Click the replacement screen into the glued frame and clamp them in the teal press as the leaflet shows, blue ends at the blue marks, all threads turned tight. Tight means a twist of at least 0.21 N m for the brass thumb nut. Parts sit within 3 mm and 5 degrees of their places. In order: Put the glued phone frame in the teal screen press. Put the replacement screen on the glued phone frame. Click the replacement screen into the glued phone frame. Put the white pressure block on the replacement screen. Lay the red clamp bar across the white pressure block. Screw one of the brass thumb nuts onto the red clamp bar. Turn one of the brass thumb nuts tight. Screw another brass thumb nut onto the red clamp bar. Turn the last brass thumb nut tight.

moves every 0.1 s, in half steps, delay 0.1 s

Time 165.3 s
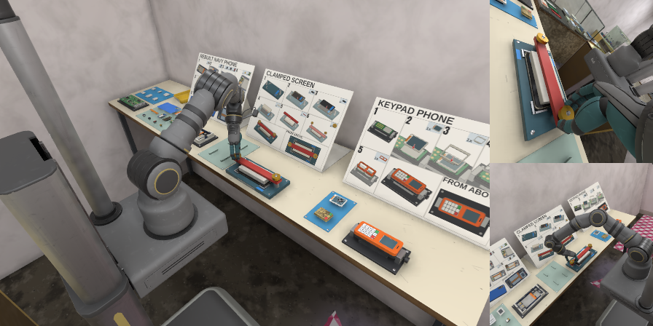C537 R478657472500600500481500402025t513521604i520558605m505559605e473575429

R501498498500552500500t502520494i499491498m500492497
R501498496500584500500t502520494m500492497
R499498496500612500500t502521493i499491498m499491497
R499498496502628500500t503523492i499491497
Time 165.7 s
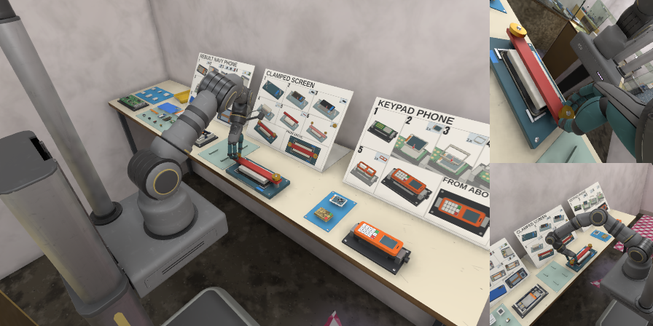C537 R478657472501600500438500421021t512522604i520556605m506557604e476576426

R499498496502634501500t503525490i498488496m499488496
R498498499500634502500t503524492i498489497m500489497
R498498499500634502500t503521493i499491498m500491497
R498498499500634502500t502518494i499492498m500492497
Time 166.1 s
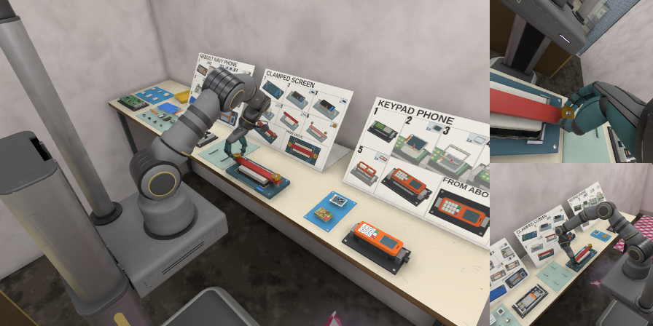C537 R478657472501600500400501494021t513522604i520555605m505556605e481568414

R498498499502634501500t501515496i499495499m500494498
R498498500500632502500t501511497i499496499m500496499
R498498500500632502500t501509498i499498499m500497499
R498498500500632500500t502508499i500498500m500498500
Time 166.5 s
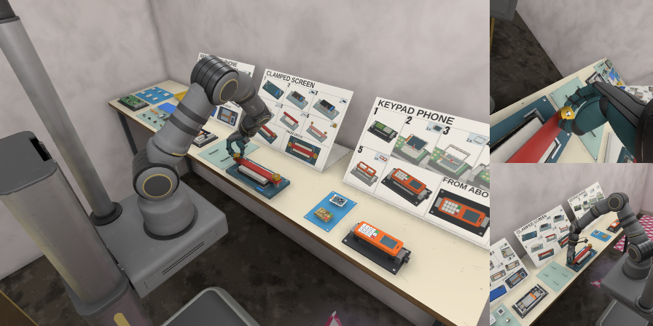C537 R478657472500600500430500572023t512521604i520555605m505557605e476557402

R499498502502632500500t502507499i500499500
R499500502502632500500t502510498m500498499
R500502498500632500500t502508498
R500500498498632500500t502507499i499500500m500499500
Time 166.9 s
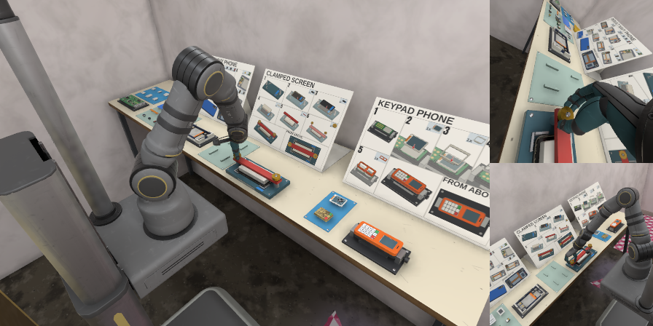C537 R477657472500600500508500600023t512521604i520556605m506557605e473553393

R502498500500632500500t502506499
R500498502502632500500t502509498i499496499m499495499
R501498504501632498500t501510498i499494499m499494498
R500498502500632498500t501509498
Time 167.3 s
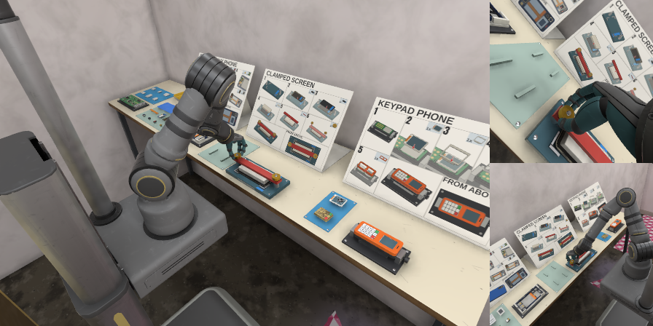C537 R478657472499600500580500560022t514522604i520557605m505558605e477557399

R502498501500632500500i499496499e499544595
R502500501500632500500t500507498i500497499m500497499
R502500500500632500500t500506498i500498499
R502498500498632499500m500498499
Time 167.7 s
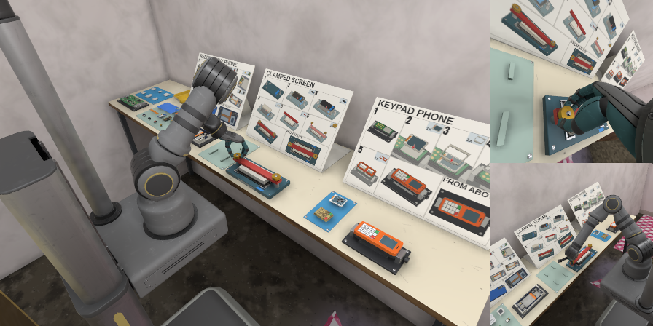C537 R478657472500600501598501479022t513522604i520556605m505557605e477565415

R502498500498632500500t500507498m500497499
R501500498500632500500t501511497i499496499m500495498e506560548
R501500498500632500500t501515496i499493498m500492497
R501500498500632500500t502516496i499492498
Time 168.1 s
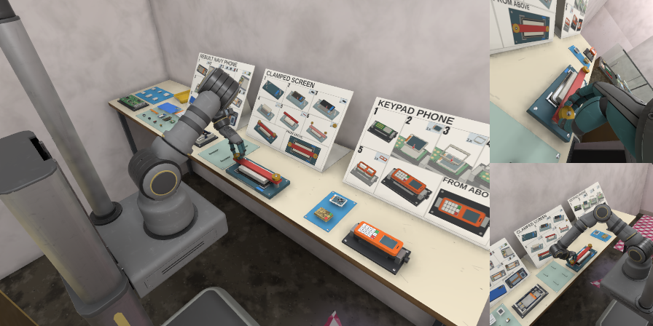C537 R478657472500600501548500412022t513522604i520556605m505557605e477576425

R500498498500632500500t502517495m500492497
R499498496500632500500
R499498496500628502500t504515496i498494499
R498498499500608502500t506514497i498495499m499492498
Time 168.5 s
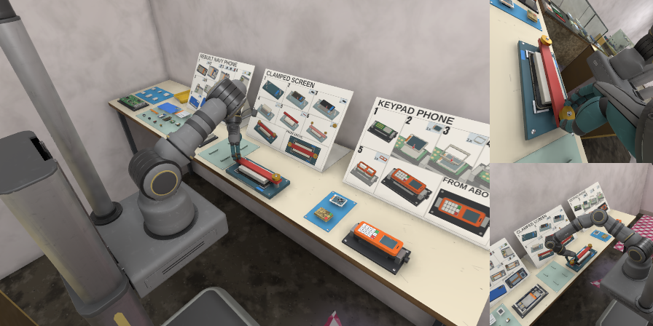C537 R479657472501600500467500406021t508523604i521554605m506559605e481582425

R498498499500582502500t509512497i498497499m499493498e530508470
R501498498500548500500t509510498m499496499
Rt509507499i499496499m500498500
Rt508505499i499497499
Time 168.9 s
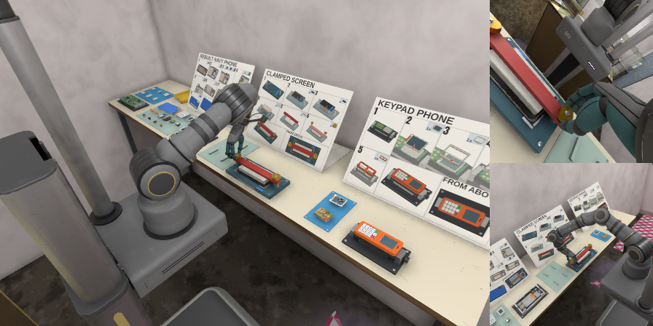C537 R478657472500600499434499425021t507522604i520556605m505556605e485583422

Rt508504500i499498500m500499500
Rt507503500
Rt505503500i500499500m499500500
Rt501502500m500499500
Rt499500500i500500499m501500500
Ri500501500m501501500
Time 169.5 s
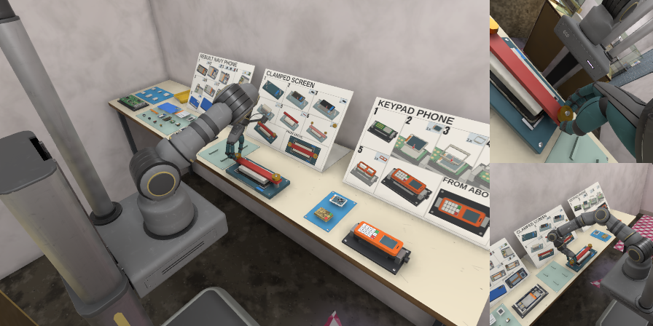C537 R478657472500600500434499425024t507520604i520557605m506557605e485583421

R502500500502496500500t501499500i500502500m500502500
R502500500502480500500t501498500i500503500m500503500
R502500500500458500500t502495500i500505500m500505500
R500500500500438500500t503496500m500504500
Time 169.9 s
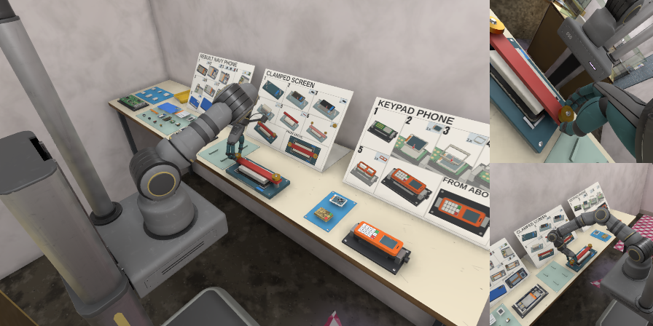C537 R478657472500600500443500418030t508518604i520560605m506561605e484583422

R500500500500428500500t504498500i500502500
R500498500500422500500
R500498500500422498500t502500500
R500498500500428498500t502500500
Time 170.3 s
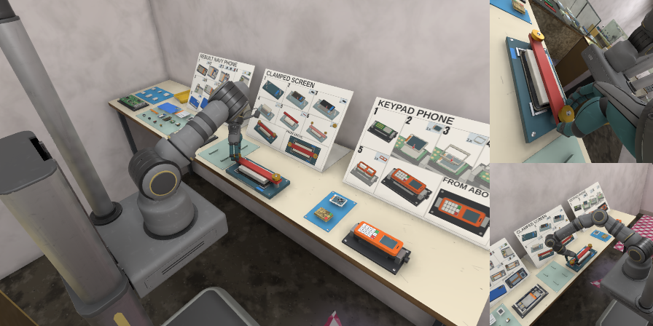C537 R478657472500600500488500401034t511516604i520562605m506563605e480582426

R500500500500438500500
R502498500500460500500
hold
hold
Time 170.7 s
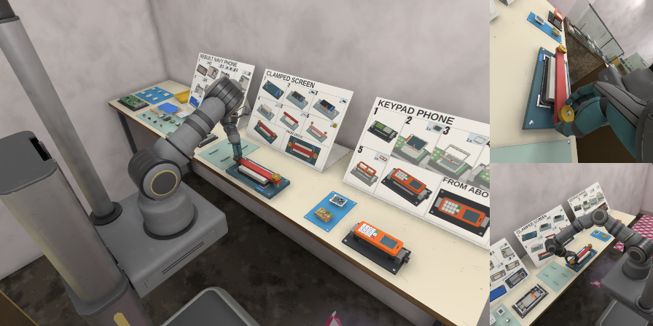C537 R478657472500600500517500401034t513516604i520562605m506563605e479580426

hold
R502500500500500500500t500506500i500494500m500494500
R501500498500498500500t500511500i500490500m500489500
Rt500509498i499496499m499496498
Rt502520494i498491497m499491496
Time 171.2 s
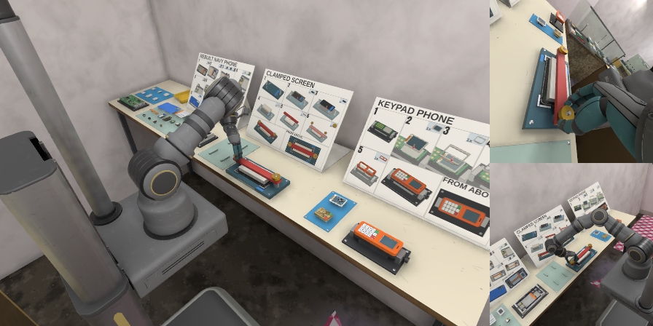C537 R478657472500600500518500402023t513521605i520556605m506557606e479579426

R500500500t503532486i498486495m499486493
R500500500500504500500t504534484i498484494m499484493
R500498498500514500500i498483494m499483493
R500498498500524500500
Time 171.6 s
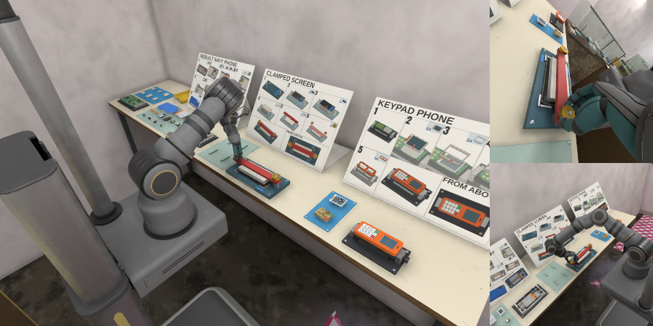C537 R478657472500600500515500401020t513524604i520555605m504557604e479580426

R499498496500532500500t503532485
R499498496500540500500
R499498496500544500500
R497498497500544502500
